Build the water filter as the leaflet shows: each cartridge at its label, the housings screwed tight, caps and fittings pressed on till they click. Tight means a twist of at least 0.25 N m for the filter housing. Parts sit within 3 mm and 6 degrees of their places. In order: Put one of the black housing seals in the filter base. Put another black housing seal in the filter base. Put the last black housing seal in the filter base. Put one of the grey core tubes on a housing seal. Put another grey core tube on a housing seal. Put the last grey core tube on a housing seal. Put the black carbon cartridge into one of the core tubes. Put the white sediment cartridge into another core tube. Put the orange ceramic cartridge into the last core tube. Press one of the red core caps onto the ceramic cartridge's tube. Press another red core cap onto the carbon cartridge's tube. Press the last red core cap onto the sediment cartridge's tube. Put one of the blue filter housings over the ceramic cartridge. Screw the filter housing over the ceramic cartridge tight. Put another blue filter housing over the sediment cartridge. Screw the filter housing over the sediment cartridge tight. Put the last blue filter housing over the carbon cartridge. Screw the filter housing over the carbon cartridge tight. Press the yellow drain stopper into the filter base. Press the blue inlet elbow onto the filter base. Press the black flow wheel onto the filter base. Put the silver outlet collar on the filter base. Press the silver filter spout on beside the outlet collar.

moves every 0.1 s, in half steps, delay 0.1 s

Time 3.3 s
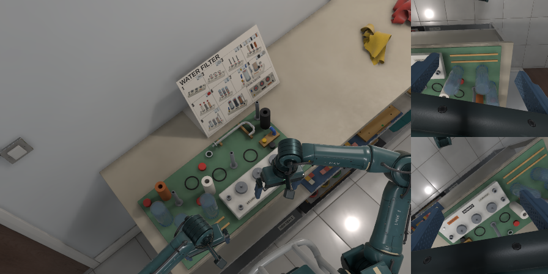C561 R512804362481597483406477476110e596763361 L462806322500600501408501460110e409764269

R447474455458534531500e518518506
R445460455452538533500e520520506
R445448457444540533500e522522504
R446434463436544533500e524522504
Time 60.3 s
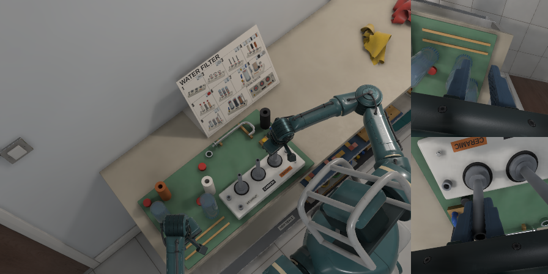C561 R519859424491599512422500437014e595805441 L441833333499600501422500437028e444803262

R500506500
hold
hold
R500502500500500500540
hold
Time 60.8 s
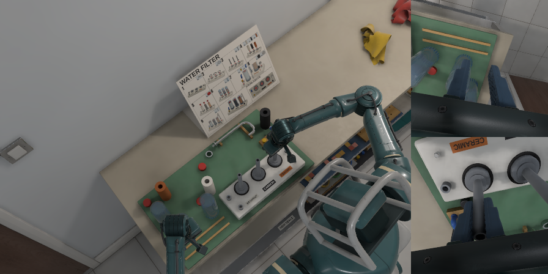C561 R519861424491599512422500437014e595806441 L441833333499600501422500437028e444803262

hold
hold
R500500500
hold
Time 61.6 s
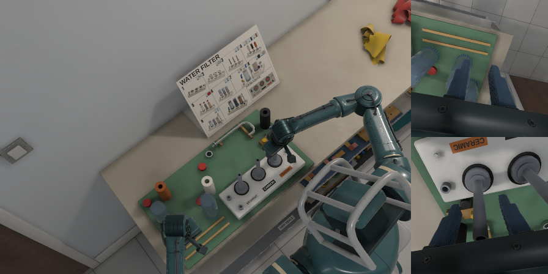C561 R519861424491599512422501437054e595806441 L441833333499600501422500437028e444803262

R498438510
R496430530498500498500
R491452558494500494500e498474498
R487492586492500494500e492490498
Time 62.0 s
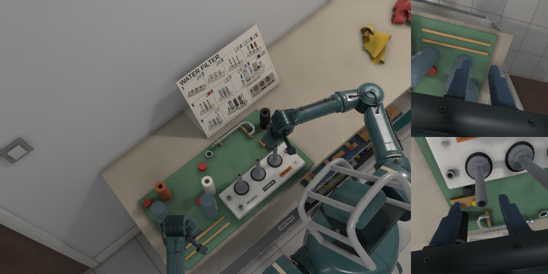C561 R518849428492599511422501437054e595801441 L441833333499600501422500437028e444803262

R487524604492500494500 Le502494498
R487532610492500494500
R487530610492500494500
R485532610492500492500
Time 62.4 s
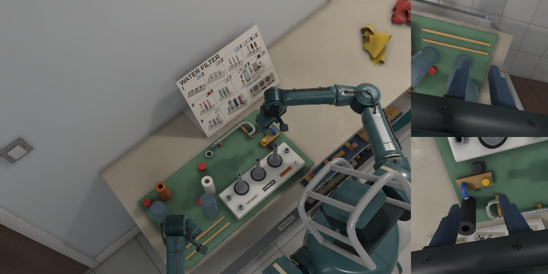C561 R515853449497600505422500437054e593801441 L441833333499600501422500437028e444802261

R487530598494500494500
R489524578496500496500
R493514552
R496508524500500498500
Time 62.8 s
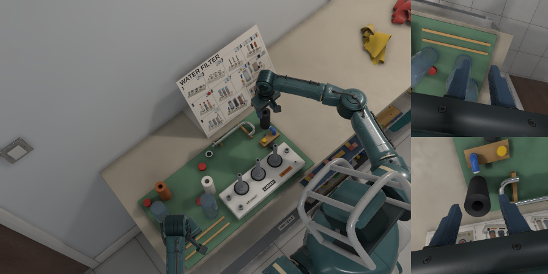C561 R513858468501600499422500438054e582805438 L441833333499600501422500437028e444803261

hold
hold
hold
hold
R500516500
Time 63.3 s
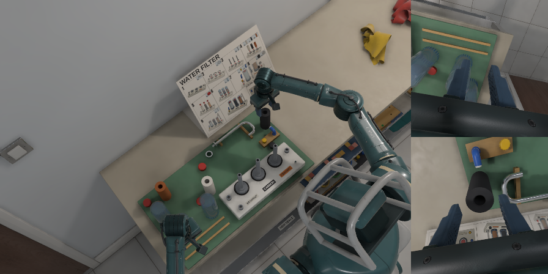C561 R512859469502600499422501438054e579805438 L441833333499600501422500437028e444803261

R500536500
R500556500
R500562500
R498556498502502502500
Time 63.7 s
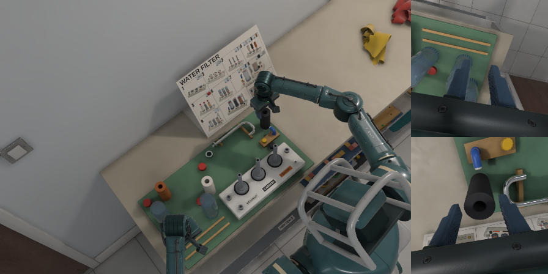C561 R513865469502600499422501438054e580808438 L441833333499600501422500437028e444803261

R498544498
R500524500
hold
R500500500
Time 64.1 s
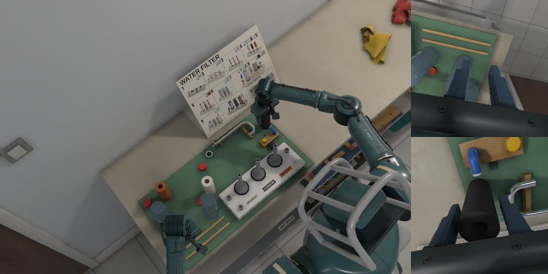C561 R512875469501600500421501438054e580813437 L441833333499600501422500437028e444803261

hold
R500500500500500500460
R500500500500500500460
R500500500500500500460
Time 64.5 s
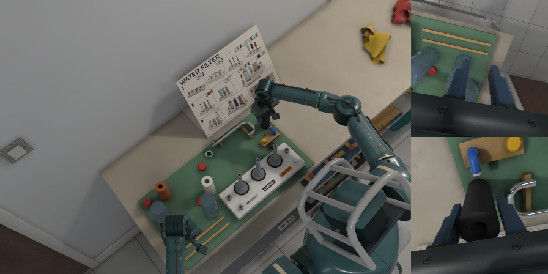C561 R512875469501600500421501438044e580813437 L441833333499600501422500437028e444803261

R500500500500500500490
R500496498500500500490
R502478496500500500490e508484502
R506454492e514472506
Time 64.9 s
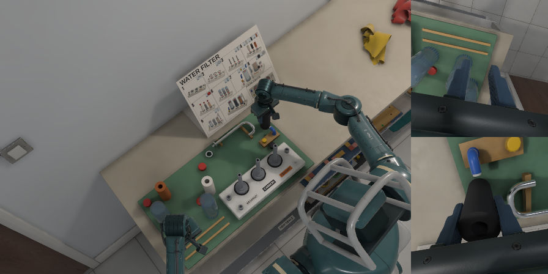C561 R512874469501600500421501438042e580813437 L441833333499600501422500437028e444803261

R510428478e524460510
R512414462
R509408448
R503414438
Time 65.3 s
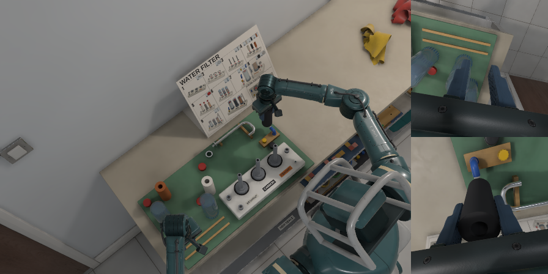C561 R514859463500600501421501438042e585806439 L441833333499600501422500437028e444803261

R495424426
R489432418
R483440412498498500500
R479446410e480470492
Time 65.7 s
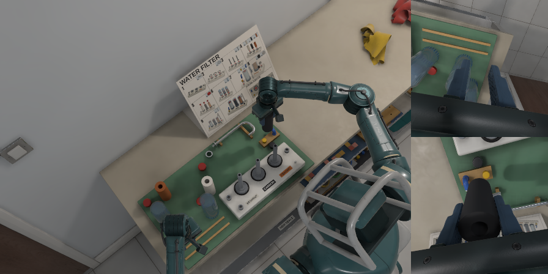C561 R513844448501600501421501438042e587799439 L441833333499600501422500437028e444803261

R477450408e472464488
R479450408
R479450406
R477450408
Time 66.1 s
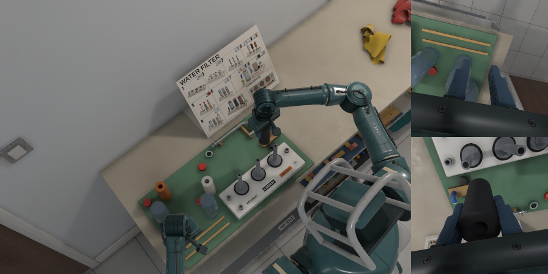C561 R509833429500600501422501438042e583793437 L441833333499600501422500437028e444803261

R475458410
R475470416
R477500444
R480526476500500500500
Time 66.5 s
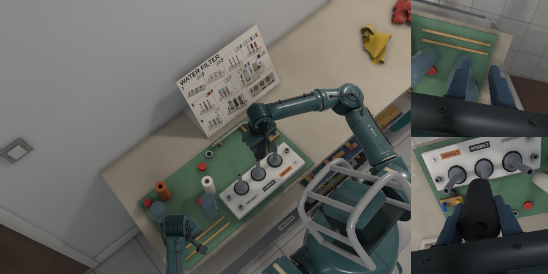C561 R504825411500600501422501438042e574788433 L441833333499600501422500437028e444803261

R490528496
hold
R500500500
hold
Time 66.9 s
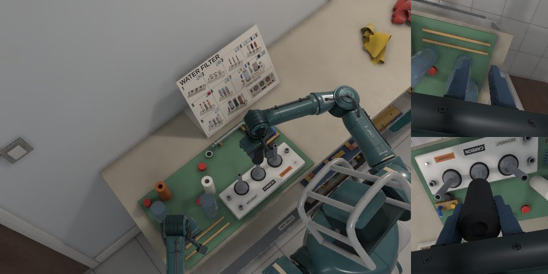C561 R502829410501600501422501438042e572789432 L441833333499600501422500437028e444803261

R500504502
R500524500
R502548500
R502576502e504534510
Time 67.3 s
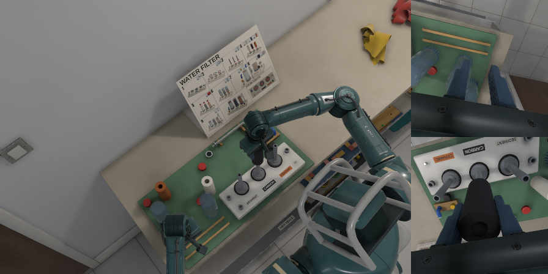C561 R502833410500600501422501438042e572790432 L441833333499600501422500437028e444803261

R500592502e504542510
R500602502e502546508
R500598500
R500578500
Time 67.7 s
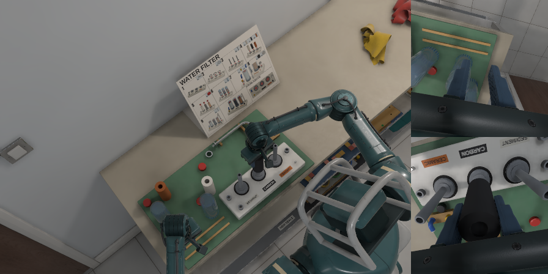C561 R502852410501600501422501438042e572799434 L441833333499600501422500437028e444803261

R500556500
R500528502
R500510500
hold
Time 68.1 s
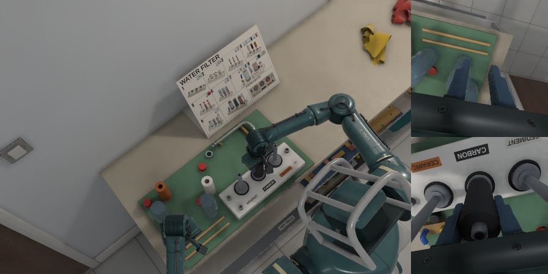C561 R502862410500600501422501438042e573805435 L441833333499600501422500437028e444803261

hold
R500502500500500500512
hold
hold
R500500500
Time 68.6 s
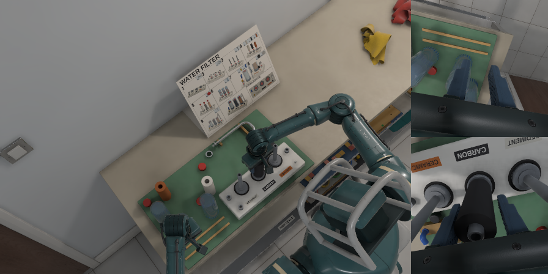C561 R502862410500600501422501438054e573805435 L441833333499600501422500437028e444803261

R500488500
R500464500
R498436500500498500500
R496412498502496500500
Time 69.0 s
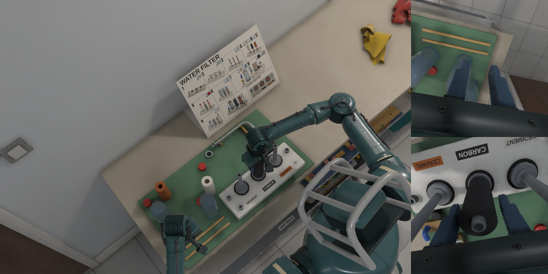C561 R502857410500600501422501438054e573804435 L441833333499600501422500437028e444803261

R480414494504490504500e480452486
R452440487506482506500e462460476
R426474483508476508500
R408500479508474510500
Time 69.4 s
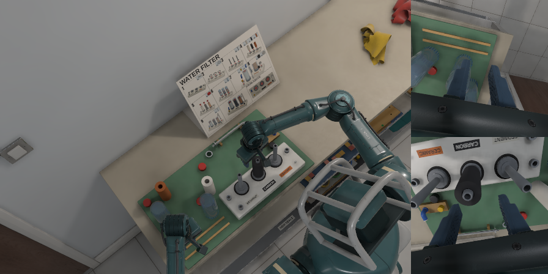C561 R496843408497600504428501431054e569795432 L441833333499600501422500437028e444803261

R400516477508474512500
R396524475508474512500
R396526475510474512500
R394526475510474512500
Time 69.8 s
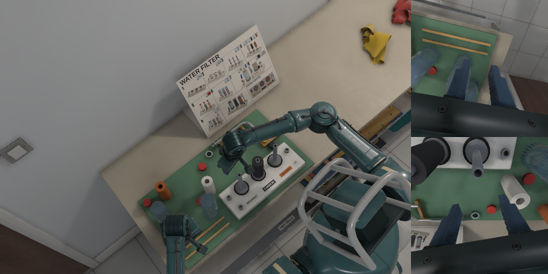C561 R475845403489599508442500418054e555796423 L441833333499600501422500437028e444803261

R400528477508474514500e441514437
R412534479508474514500
R434542485508478512500
R460548492504484508500
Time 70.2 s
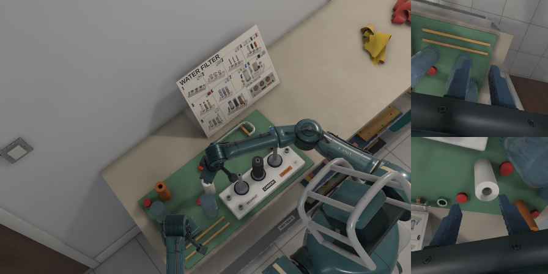C561 R456852398479597510458500409054e542800409 L441833333499600501422500437028e444802261

R482540498502490506500
R494522500
hold
hold
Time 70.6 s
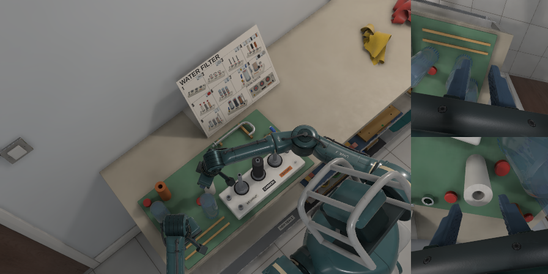C561 R452858398475596510464500407054e540804406 L441833333499600501422500437028e444803261

R500522500
R500544500
R500554500500502500500
R500546500
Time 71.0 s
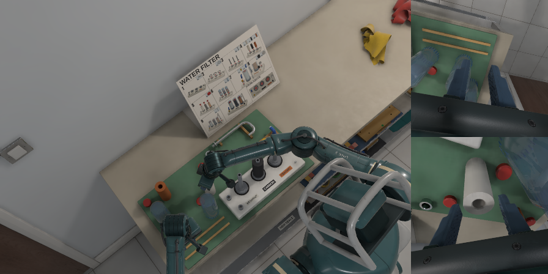C561 R452864397475596510464500407054e540807407 L441833333499600501422500437028e444803261

R500528500
R500512500
hold
hold
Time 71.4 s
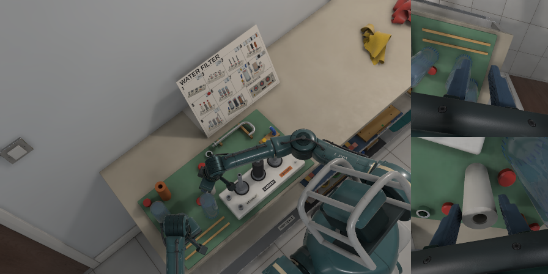C561 R452869397475596510463500407054e540811406 L441833333499600501422500437028e444803261

R500498500500500500460
R500498500500500500460
R500500500500500502460
R500500500500500500460
R500500500500500500490
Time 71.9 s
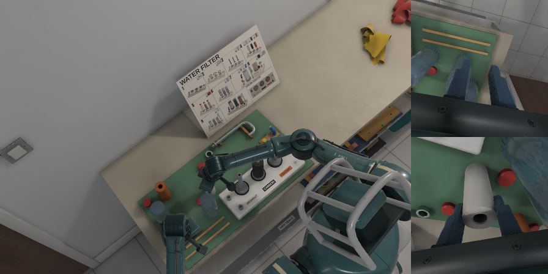C561 R452869397475596510463500407041e540811406 L441833333499600501422500437028e444803261

R500500500500500500490
R500496500500500500490
R500474502500504500500
R502446500500510500500e500464502 Le500502500
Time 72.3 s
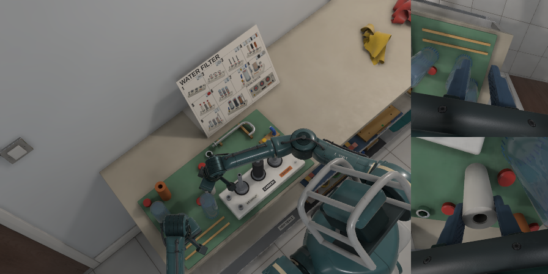C561 R452869397475596510463500407040e540810406 L441833333499600501422500437028e444803261

R510416500500520500500e504446504
R518396500500530500500e506438504
R532390498500534500500e514436510
R544394499500534498500e522436514
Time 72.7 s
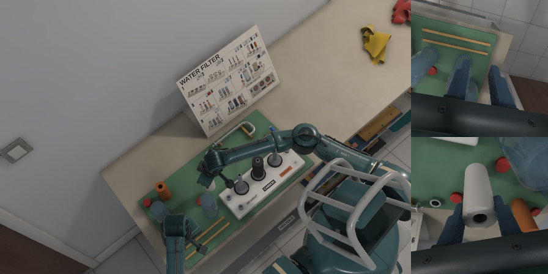C561 R454853398476596514451500413040e540801407 L441833333499600501422500437028e444803261

R552406501500536498500
R558416499498540500500
R570426497500540500500
R578430497500540498500
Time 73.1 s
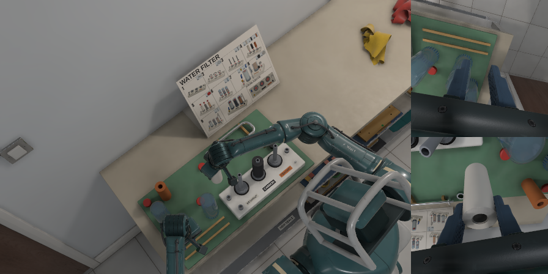C561 R464833398481596519430500429040e545789411 L441833333499600501422500437028e444803261

R580440497500540498500
R574458497498538498500
R554494499500530498500e526486518
R532526500500522498500e514502514
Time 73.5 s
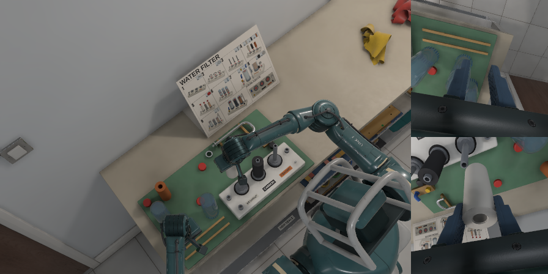C561 R480820397487596524413500451040e553781416 L441833333499600501422500437028e444803261

R514528502
hold
R500502500
hold
